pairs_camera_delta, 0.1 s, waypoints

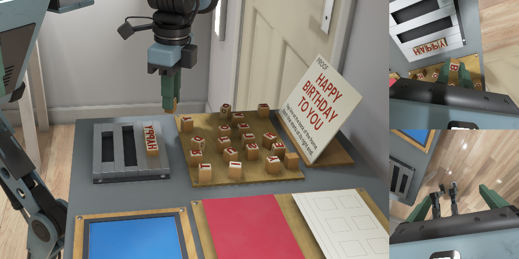R -311 -36 632, -3 86 50, -59 39 -71, 110. L -45 -57 925, -3 86 51, 34 -47 81, 20. Base. Camera 493, 4 -86 -51

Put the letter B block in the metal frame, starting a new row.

R: position x=+0 y=+0 z=+0 | L: position x=-25 y=+23 z=-42 rotation rx=+1.3 ry=-40.5 rz=-23.7 grip=-20 | base forward=+0 left=+0 turn_left=+0.0
